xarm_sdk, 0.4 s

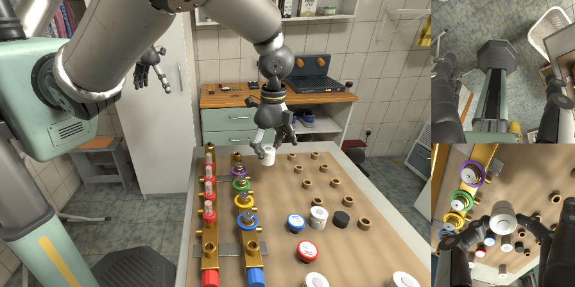R 341 -552 145, 1 0 -100, 95 -32 1, 33, tips 0 -26 144, 23 89 140, 0 24 146, -23 89 140. L 408 -47 239, 0 0 -100, 0 -100 0, 126, tips 0 76 145, 23 -74 147, 0 -74 147, -23 -74 147. Base. Camera -152 -726 482, 70 49 -52, 56 -83 -4
right.set_servo_cartesian([341.5, -551.6, 145.0, 179.5, -0.1, 71.1])
right.set_gripper_position(220)
right.move_thumb(0.0, -26.0, 144.1)
right.move_index(23.0, 88.9, 140.1)
right.move_middle(0.0, 24.4, 145.9)
right.move_ring(-23.0, 88.8, 140.2)
left.set_servo_cartesian([408.3, -46.8, 238.9, -179.9, 0.2, 0.0])
left.set_gripper_position(850)
left.move_thumb(0.0, 75.7, 144.9)
left.move_index(23.0, -74.1, 146.5)
left.move_middle(0.0, -74.1, 146.5)
left.move_ring(-23.0, -74.1, 146.5)
base.move(0.0, 0.0, 0.0)

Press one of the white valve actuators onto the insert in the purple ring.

right.set_servo_cartesian([314.9, -482.0, 145.9, 179.9, -0.6, 65.4])
right.set_gripper_position(122)
right.move_thumb(0.0, -4.0, 136.1)
right.move_index(23.0, 88.5, 140.6)
right.move_middle(0.0, -8.7, 131.9)
right.move_ring(-23.0, 88.2, 140.8)
left.set_servo_cartesian([408.4, -46.9, 238.7, -179.8, 0.1, 0.0])
